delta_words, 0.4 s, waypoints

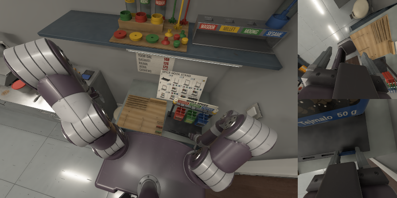R 366 925 222, 12 92 38, 95 1 -31, 49. L -336 594 334, -1 100 1, 81 0 59, 94. Base. Camera 986, 0 85 53, 100 0 0

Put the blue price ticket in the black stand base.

R right 1 down 2 tipaway 0 close 9 L right 0 tipaway 0 B500500500
